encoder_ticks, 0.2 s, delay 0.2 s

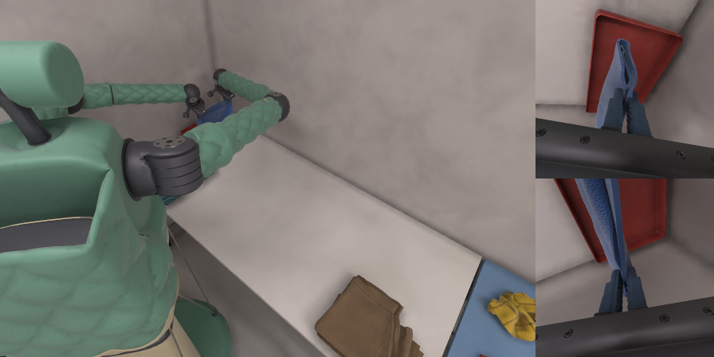R joints 73 42 -84 69 64 -62 -94, 1030 -394 199, 40 -6 -92, 73 62 28, 8. L joints 82 1 -102 70 63 -65 -150, 900 -241 199, 40 -6 -91, 69 67 26, 8. Torso joints 863. Base. Camera -469 -400 1124, 68 -10 -73, -15 -99 0
2877,2521,1095,2836,2772,1347,973,8,2980,2062,883,2846,2762,1306,344,8,863,0,0,2048

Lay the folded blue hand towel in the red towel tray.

2873,2447,1109,2737,2764,1387,955,8,2974,2072,878,2790,2750,1332,290,8,863,0,0,2048
